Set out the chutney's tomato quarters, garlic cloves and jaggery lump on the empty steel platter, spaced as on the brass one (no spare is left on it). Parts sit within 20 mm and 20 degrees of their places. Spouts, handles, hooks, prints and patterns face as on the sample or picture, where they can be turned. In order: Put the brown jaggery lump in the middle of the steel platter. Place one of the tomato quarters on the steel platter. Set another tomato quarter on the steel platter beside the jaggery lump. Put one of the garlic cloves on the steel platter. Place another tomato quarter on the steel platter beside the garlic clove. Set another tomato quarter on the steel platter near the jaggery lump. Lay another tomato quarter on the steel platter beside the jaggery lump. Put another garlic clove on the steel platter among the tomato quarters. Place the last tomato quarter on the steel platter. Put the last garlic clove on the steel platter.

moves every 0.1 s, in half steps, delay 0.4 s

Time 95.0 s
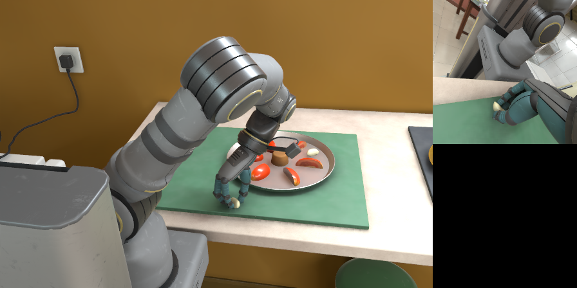C531 R500640424500600500411500454012t513524605i518549606m503549606e498554376

Rt501507498
hold
hold
R502488501
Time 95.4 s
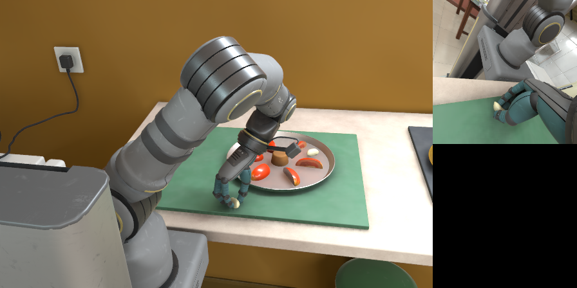C531 R500640424500600500411500454010t513526605i517549606m503550605e498554376

R503472503
R511450509500506500500
R524440518500514500500
R542444531500534500500
